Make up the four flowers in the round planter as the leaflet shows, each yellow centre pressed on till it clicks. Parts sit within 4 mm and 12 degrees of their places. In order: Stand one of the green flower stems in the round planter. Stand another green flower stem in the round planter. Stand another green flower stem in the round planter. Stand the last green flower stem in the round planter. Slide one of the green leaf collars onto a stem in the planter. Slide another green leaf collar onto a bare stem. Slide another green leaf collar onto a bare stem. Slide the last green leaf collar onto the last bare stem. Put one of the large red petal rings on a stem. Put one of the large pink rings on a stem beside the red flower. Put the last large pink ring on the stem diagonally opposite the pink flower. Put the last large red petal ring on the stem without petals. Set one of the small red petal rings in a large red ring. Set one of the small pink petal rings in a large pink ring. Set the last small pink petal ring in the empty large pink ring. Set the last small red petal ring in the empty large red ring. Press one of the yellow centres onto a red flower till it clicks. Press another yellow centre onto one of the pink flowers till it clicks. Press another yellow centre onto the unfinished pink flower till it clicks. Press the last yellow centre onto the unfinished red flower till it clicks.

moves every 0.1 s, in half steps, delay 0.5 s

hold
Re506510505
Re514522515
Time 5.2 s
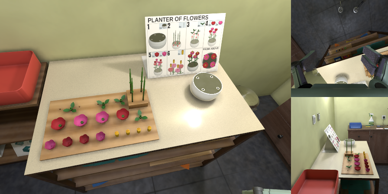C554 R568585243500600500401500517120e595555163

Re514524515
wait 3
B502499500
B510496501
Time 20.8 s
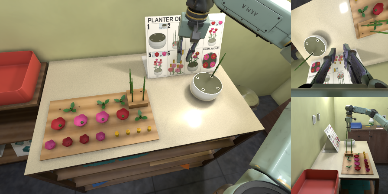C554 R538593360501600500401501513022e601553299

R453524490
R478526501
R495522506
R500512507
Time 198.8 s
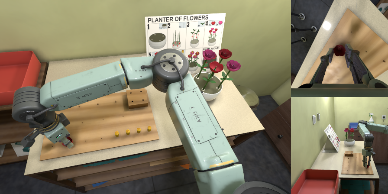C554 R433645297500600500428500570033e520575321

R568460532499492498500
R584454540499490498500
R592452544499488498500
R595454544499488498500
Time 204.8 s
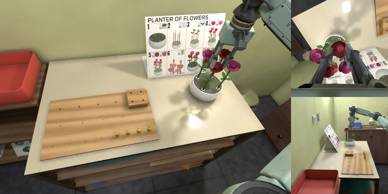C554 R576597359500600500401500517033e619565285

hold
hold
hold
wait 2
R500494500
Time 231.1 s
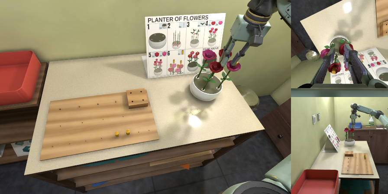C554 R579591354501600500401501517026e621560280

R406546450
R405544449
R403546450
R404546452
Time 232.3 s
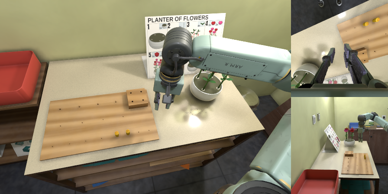C554 R520619322500600500401500517026e608562297

R446546481
R468538494
R487530502
R498520507
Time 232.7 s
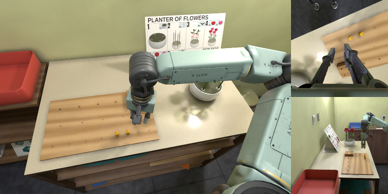C554 R500629311501600500401501517026e592562310

hold
hold
hold
hold
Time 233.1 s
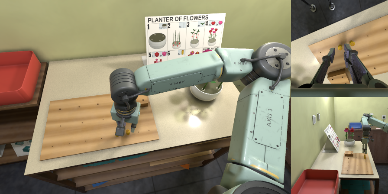C554 R490638308500600500401500517026e579564317

R500512503
R498522501
R500526500
R500520500
R500512500
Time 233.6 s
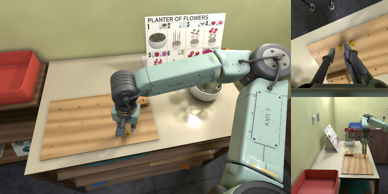C554 R490640308500600500401500517026e579565317

hold
hold
R500500500
R500500500500500500474
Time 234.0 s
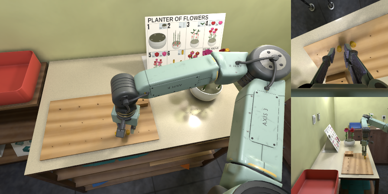C554 R490643309500600500401500517026e578567318

hold
hold
hold
hold
hold
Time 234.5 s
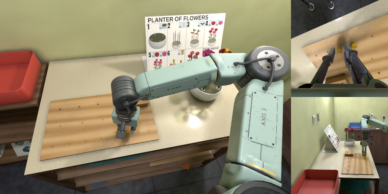C554 R490645309500600500401500517026e578568318

R500498500
R500488500
R502474503
R515452514
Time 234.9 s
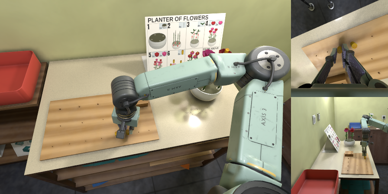C554 R490645309500600500401500517014e578568318

R533434528
R551430542
R563434555
R572440564
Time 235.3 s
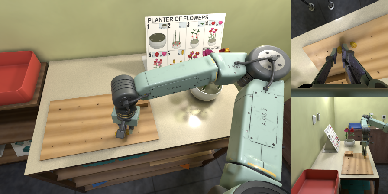C554 R490643309500600500401500517013e578567318

R577444567
R577450567
R578452569
R580454568
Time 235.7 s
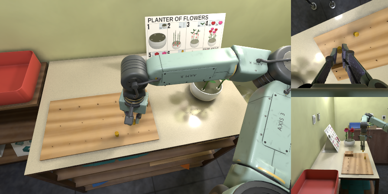C554 R498630315499600500401499517013e586563313

R580454568
R580454568
R577454567
R578452569
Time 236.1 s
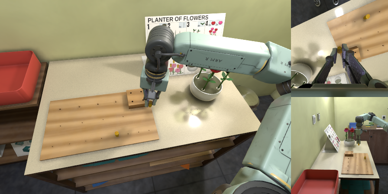C554 R513618330499600500401499517013e599562305

R577454567
R578454569
R578454569
R578454569
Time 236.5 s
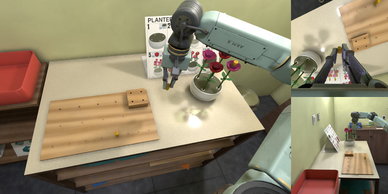C554 R530608344499600499401499517013e607563299

R580454570
R577458567
R577462567
R568476562
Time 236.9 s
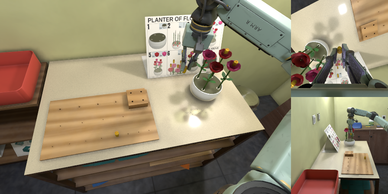C554 R547598358499600499401499517013e608562297

R555490551
R534504532
R518510517
R506510508
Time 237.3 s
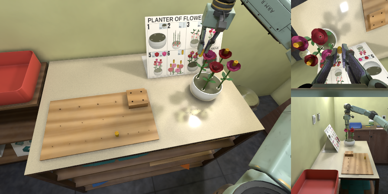C554 R563589372499600499401499517013e605559298

hold
hold
hold
hold
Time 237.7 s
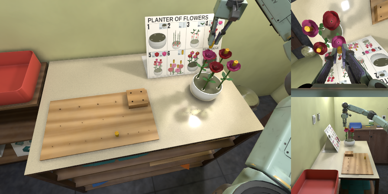C554 R573587381499600499401500517013e601559302

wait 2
R498504491
R498510481502500499500
R497512480
R498510484
R498514491
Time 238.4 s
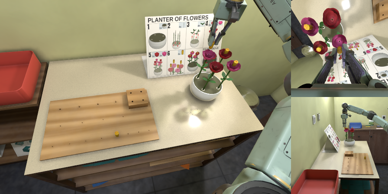C554 R574588382500600500401500517013e601559302

R500516497
R501516502
R500512500
R500508500
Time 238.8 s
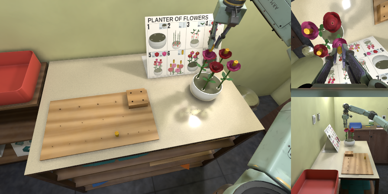C554 R573590379501600501401500517013e604560300

R500502500
hold
hold
R498506501
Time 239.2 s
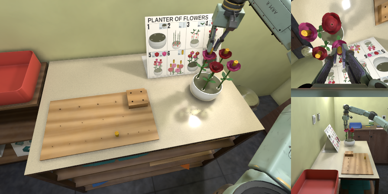C554 R573593378500600501401500517013e606561299

R498514501
R500518500
R500514500
R500516500
R501520502
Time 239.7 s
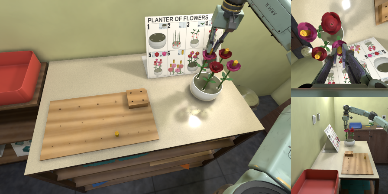C554 R573593378500600501401500517013e606562299

hold
R501516502
R500508503
R500498503
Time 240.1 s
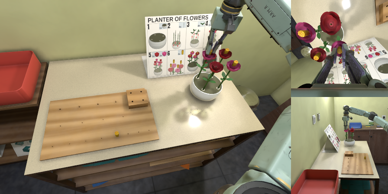C554 R573595378500600501401500517013e607563299

R500494503
R500490500
hold
hold
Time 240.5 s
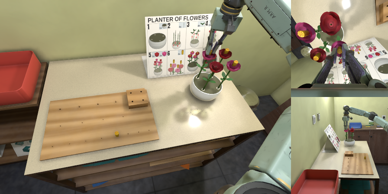C554 R573595378501600501401500517013e607563299

hold
R500504500
R500508500
R500508500
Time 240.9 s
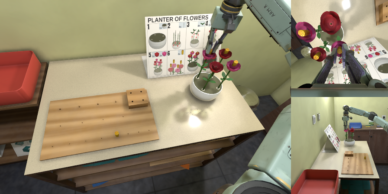C554 R573594378500600500401500517013e606562299

R500506500
hold
hold
R500502500500500500513
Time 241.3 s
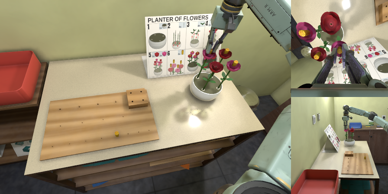C554 R573595378500600501401500517013e606562299

hold
hold
hold
hold
hold
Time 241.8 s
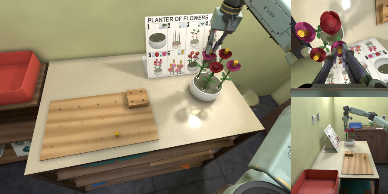C554 R573595378500600501401500517013e607563299

R500492500
R500480500
R492470496498500501500
R482464486
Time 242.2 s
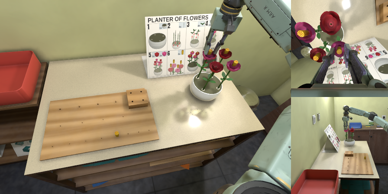C554 R573596378501600501401500517026e607563299

R463474470e499478488
R440494453
R423514440
R414530434
R413540433
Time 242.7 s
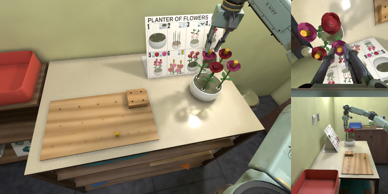C554 R573592378500600500401500517026e605561299

R413544433
R413544433
R416544433
R413546433
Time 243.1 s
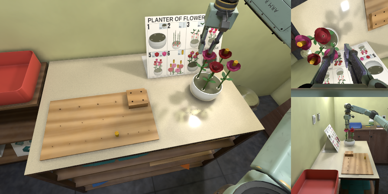C554 R561590369500600500401500517026e607558296

R414544434
R413546433
R414544434
R414546434e464496529
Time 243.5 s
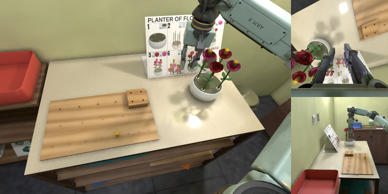C554 R543599355501600500401501517026e608560296

R414544434e458498534
R413544433e451526549
R414544434e442532553
R414548434
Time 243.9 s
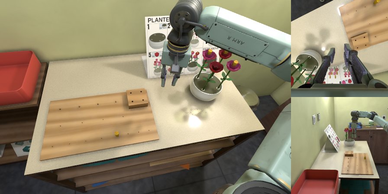C554 R525608341501600500401501517026e605561300

R416546438
R418548436
R420550442
R433550453
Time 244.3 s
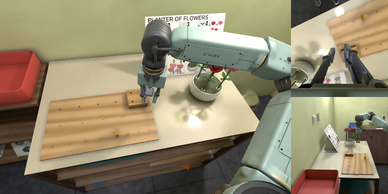C554 R508617327501600500401501517026e595561307

R449546468
R470538487
R488532501
R499520506
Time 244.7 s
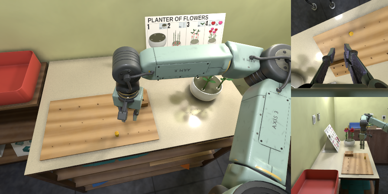C554 R490627313501600500401501517026e580564317

R501508504
hold
hold
hold
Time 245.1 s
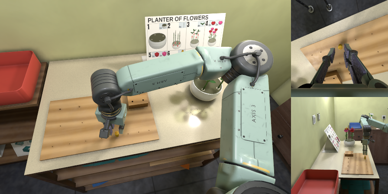C554 R479637306501600500401501517026e567566321

R500510500
R500522500
R500526500
R500522500
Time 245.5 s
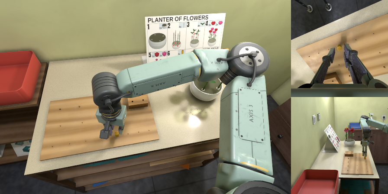C554 R479640306500600500401500517026e567568322

R500512500
hold
hold
R500500500
R500500500500500500474
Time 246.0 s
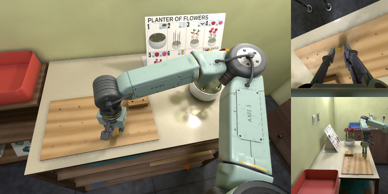C554 R479643306500600500401500517026e567569322

hold
hold
hold
hold
hold
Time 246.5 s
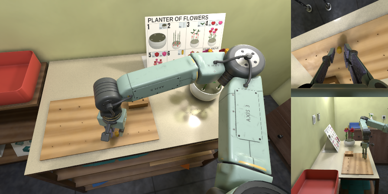C554 R479645306500600500401500517026e567570323

R500498500
R500488500
R504476502
R520460513500498500500
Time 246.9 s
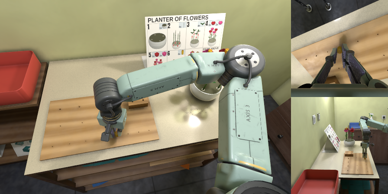C554 R479645306500600500401500517014e567570323

R539450523
R561442535500496500500
R577442543500494500500
R586444548499494498500
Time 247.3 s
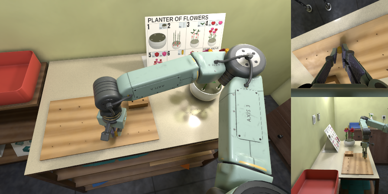C554 R479643306500600500401500517013e567570322

R588446552499494498500
R592448554500494497500
R591450552500492497500
R590452550500492497500
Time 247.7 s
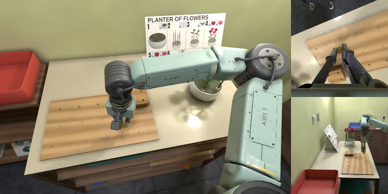C554 R488632312499600500401499514013e576566319

R591450552499494498500
R591450552500494500500
R589450553502494499500
R588450552500494497500
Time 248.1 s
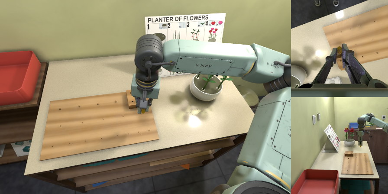C554 R507621323499600500400499510013e595565309

R588450552500494497500
R591450552500494500500e522488469
R591452552500494500500e515466464
R592450554500492497500e509464468
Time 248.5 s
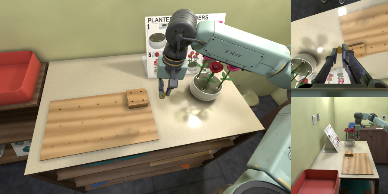C554 R526610334499600500400499505013e607566300

R589450553502492496500e503476480
R587456553502494499500e501490492
R588460552502494499500
R579472546502494499500
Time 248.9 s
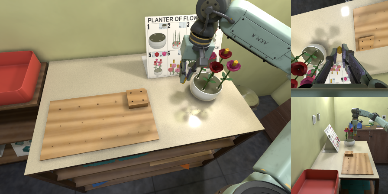C554 R545599345499600500400499500013e613565293

R563486538500494497500
R541502525500496497500
R520512513502496499500
R508512507
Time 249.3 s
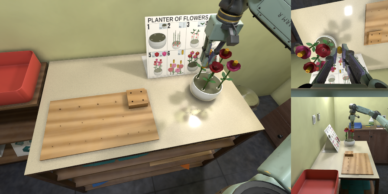C554 R563589356499600500400499495013e615560289

hold
hold
hold
hold
